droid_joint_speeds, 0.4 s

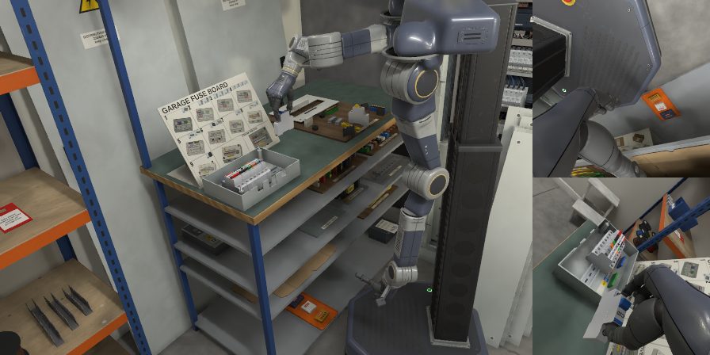R joints -41 93 100 105 -56 -96 -126, 469 -175 1034, 9 -5 -100, 51 86 1, 26, tips 15 18 124, 15 72 125, 7 45 62, -10 42 56, -22 42 51. L joints 38 -10 2 18 70 -37 48, 171 92 512, 72 -58 -38, 49 6 87, 96, tips 15 12 123, 21 -106 124, 4 -106 125, -13 -107 122, -28 -104 102. Torso joints 660. Base. Camera 162 1231 1616, 23 -84 -50, -97 -21 -10

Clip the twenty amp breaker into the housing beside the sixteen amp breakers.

[0.02, -0.05, -0.05, -0.35, -0.14, -0.23, -0.28, 0.89, 0.000, 0.000, 0.000, 0.000, 0.000, 0.000, 0.000, 0.000, 0.000, 0.000, 0.000, 0.000, 0.000, 0.000, 0.000, 0.00, -0.01, 0.00, 0.01, 0.00, 0.00, 0.01, 0.00, 0.000, 0.000, 0.000, 0.000, 0.000, 0.000, 0.000, 0.000, 0.000, 0.000, 0.000, 0.000, 0.000, 0.000, 0.000, -0.001, 0.000, 0.000, 0.000]
